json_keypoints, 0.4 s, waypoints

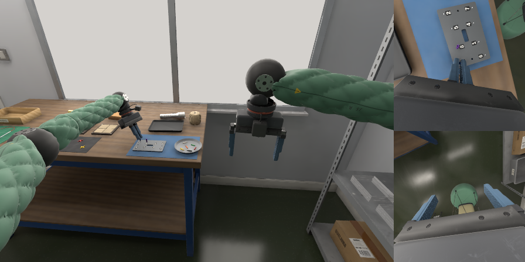R 639 -49 231, 0 0 -100, 0 -100 0, 110. L 983 486 31, -19 -47 -86, -93 38 0, 4. Camera 154 20 550, 86 17 -47, 19 -98 0
{"right": {"points": [638.8, -48.1, 350.8, 638.7, 16.5, 230.5, 638.6, -113.5, 231.0]}, "left": {"points": [1005.5, 542.4, 134.6, 971.6, 490.7, 31.0, 994.1, 481.6, 31.0]}}

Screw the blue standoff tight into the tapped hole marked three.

{"right": {"points": [640.1, -48.8, 349.8, 639.8, 15.9, 229.6, 639.8, -114.1, 230.0]}, "left": {"points": [1006.4, 541.3, 134.1, 965.4, 492.5, 30.6, 1001.7, 477.8, 30.6]}}
